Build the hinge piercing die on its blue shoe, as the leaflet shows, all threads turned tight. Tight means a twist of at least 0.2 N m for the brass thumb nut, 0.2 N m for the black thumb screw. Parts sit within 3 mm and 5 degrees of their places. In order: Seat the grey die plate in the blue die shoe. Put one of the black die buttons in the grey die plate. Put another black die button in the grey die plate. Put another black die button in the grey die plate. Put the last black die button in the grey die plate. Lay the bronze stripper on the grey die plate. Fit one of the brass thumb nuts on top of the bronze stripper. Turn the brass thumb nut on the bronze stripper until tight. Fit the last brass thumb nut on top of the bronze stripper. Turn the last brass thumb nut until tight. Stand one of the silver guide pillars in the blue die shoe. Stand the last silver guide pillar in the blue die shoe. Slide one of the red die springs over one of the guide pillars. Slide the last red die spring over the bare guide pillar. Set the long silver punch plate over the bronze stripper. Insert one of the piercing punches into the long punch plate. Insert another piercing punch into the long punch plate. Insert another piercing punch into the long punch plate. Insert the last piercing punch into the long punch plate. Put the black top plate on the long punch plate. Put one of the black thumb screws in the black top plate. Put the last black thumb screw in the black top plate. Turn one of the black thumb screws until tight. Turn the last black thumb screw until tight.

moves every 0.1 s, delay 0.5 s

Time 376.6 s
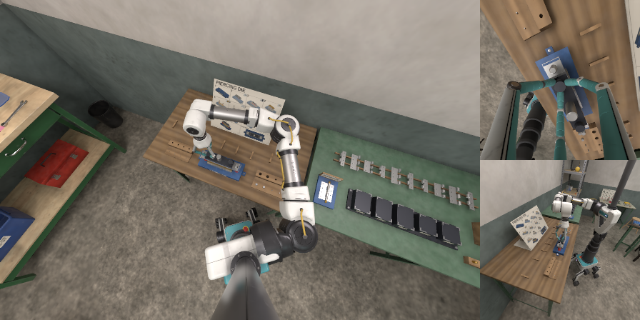C568 R452700344500600500600500504021t500483699i514509699m486510700e540634339

R498499499500568500500
R498499499500568500500
R498499499500569500500i484493494
R498499499500569500500
R499499499500569500500
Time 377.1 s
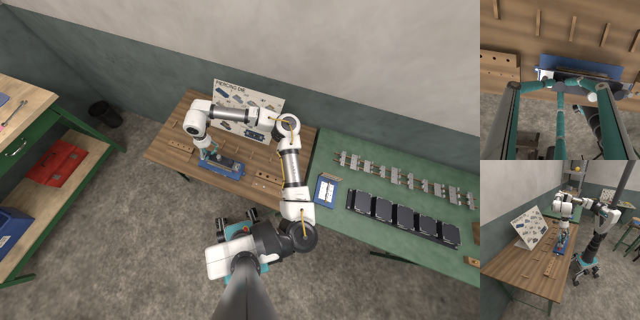C568 R452700344500600500558500418021t500483699i514509699m486509699e540632339

R499499499501569500500e501490498
R499499499501569499500i483494494m516489494
R499498499500569499500
R499499499500565500500t500509498i487496496m512492496
R499499499500545500500t500503499i496498499m504497499
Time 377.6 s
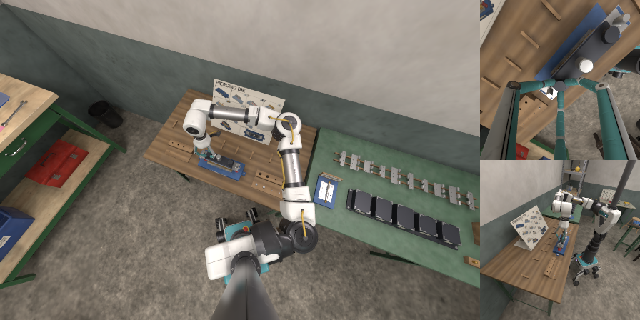C568 R452700344500600499464499407021t500482699i515509699m486509699e540629339

R499499499500522500500t500499500i501500500m500501500
Rt500499500i501501500m499501500
R499499499500500500500t500499500i502501500m499501500
Rt500498500i502501500m498501500
hold
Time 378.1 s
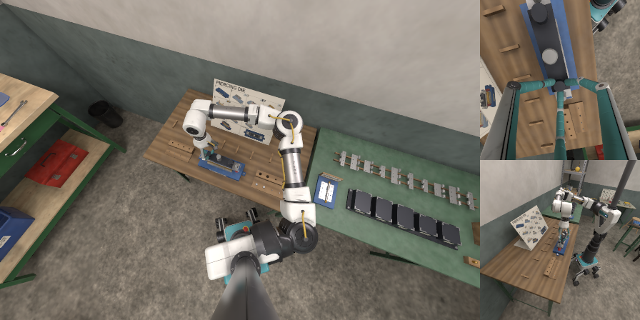C568 R452700344500600500404500473022t500482699i515509699m486509700e540625338

hold
Rt500501500i501501500m498501500
R500499499500488500500t500501500m498500500
R500499499500467500500t500500501
R500499499500448500500t500499500
R499499499500437500500
R499499499500433500500
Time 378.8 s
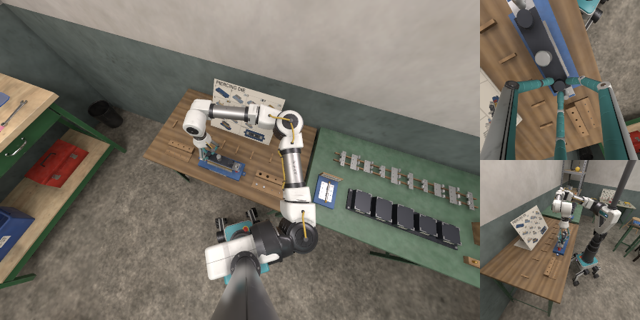C568 R452700344500600500402500478029t500478699i518510699m483511700e541625338

R499499499500432500500
R499499498500432500500
R499499498501432500500
R499499498501432500500
R500499498500432500500e501505501
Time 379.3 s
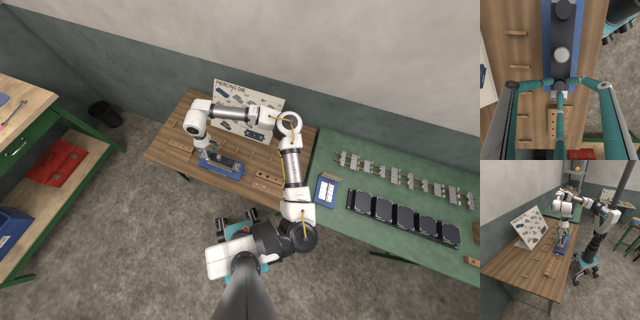C568 R452700344500600499437500422031t500478699i519511700m481511700e541628338

R500499499500432500500
R500499499500432500500
R499499499500432500500
R499499499500432500500
R499499499500431500500
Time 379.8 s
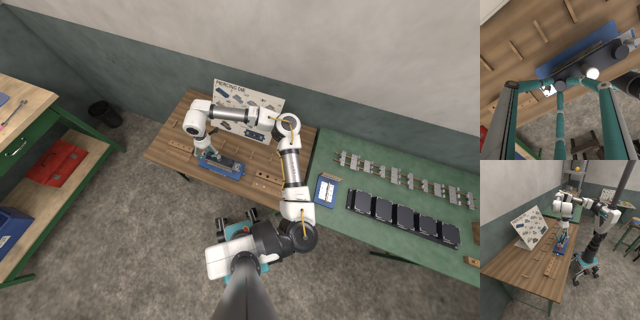C568 R452700344500600500530500405031t500478699i518511699m481511700e540631339

R499499499500431500500
R499499499500432501500
R499499499500432501500
R500499498500432500500
R500499498500432500500
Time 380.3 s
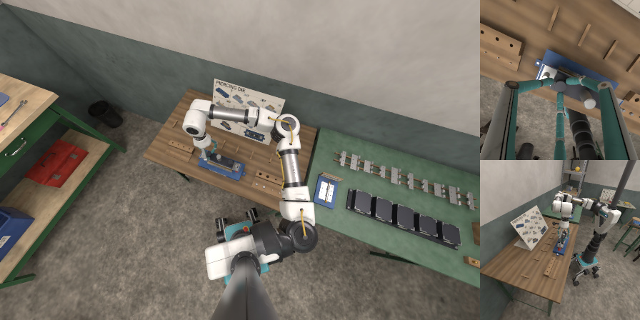C568 R452700344501600500596499472031t500478699i519511699m481511700e540634339

R499499498500432500500e500504501
R499499499500432500500
R500499499500432500500
R500499499500432500500
R499499499500432500500
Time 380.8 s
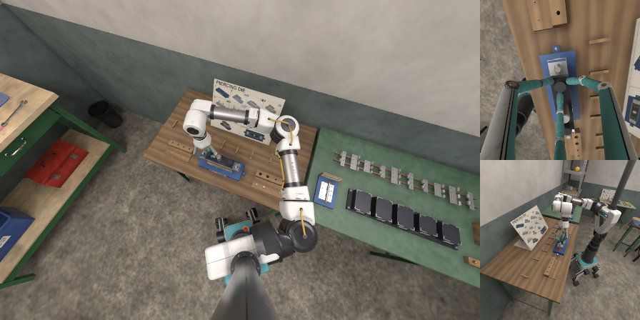C568 R452700344500600500569500572030t500478699i519511699m482511700e540636340

R499499499500432500500
R499499499500432500500
R499499498500431500500e501502500
R500499498500443500500
R499499499500464500500
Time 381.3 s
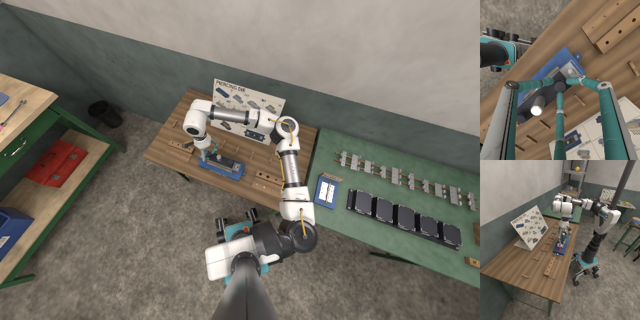C568 R452699344500600500478500598031t500478699i519511699m481511700e540637340

hold
hold
Rt500504500i496497500m505497499
R500499498
Rt500504500i496497500m505497500
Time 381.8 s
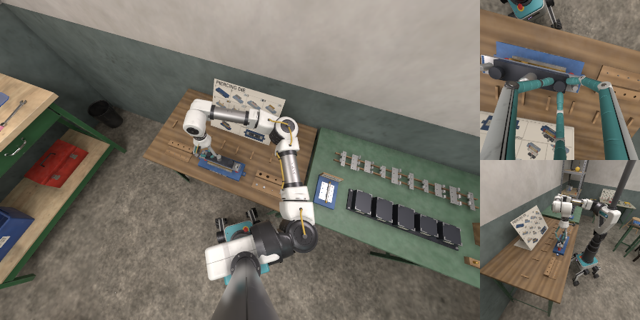C568 R452699344500600500417500555031t500478699i519511699m481511700e540638340

Rt500499500i496498500m500499500
Rt500503499i496498498m504497498
Rt500508498i490494496m510494496
Rt500509498i489494496m512493496
hold
